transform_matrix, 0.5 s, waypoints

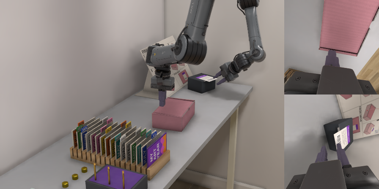R 102 -455 865, 65 -39 -65, 55 -34 76, 30. L 276 55 903, 3 0 -100, -100 6 -3, 0. Base. Camera -181 1647 1552, 31 -89 -34, -95 -32 -3
right matrix: 0.517 0.553 0.653 0.102 0.856 -0.337 -0.392 -0.455 0.003 0.762 -0.648 0.865; gripper: 0.030
left matrix: -0.062 -0.998 0.026 0.276 -0.998 0.062 0.000 0.055 -0.001 -0.026 -1.000 0.903; gripper: 0.000
base: 0.000 0.000 0.000

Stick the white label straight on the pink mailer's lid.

right matrix: 0.521 0.549 0.654 0.106 0.854 -0.337 -0.397 -0.461 0.002 0.765 -0.644 0.862
left matrix: -0.062 -0.998 0.026 0.276 -0.998 0.062 0.000 0.055 -0.001 -0.026 -1.000 0.902
